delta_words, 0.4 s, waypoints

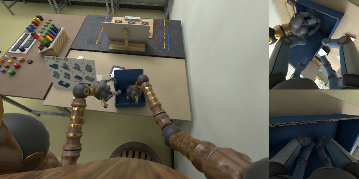R -46 996 492, -37 93 -3, -70 -26 66, 0, tips 0 -8 179, 7 3 179, -2 11 181, -8 1 179. L -154 788 459, 45 75 49, -29 64 -71, 75, tips 0 47 179, 47 0 179, 0 -48 179, -47 0 179. Base. Camera 1020, 0 87 50, 100 0 0

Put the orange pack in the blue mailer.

R right 10 up 85 near 15 tipaway 2 cw 1 tipright 19t500533475i455498459m502449455r547499458 L left 35 down 7 near 14 tipnear 7 cw 15 tipleft 16 open 32t500517500i517500500m500483500r483500500 B500500500
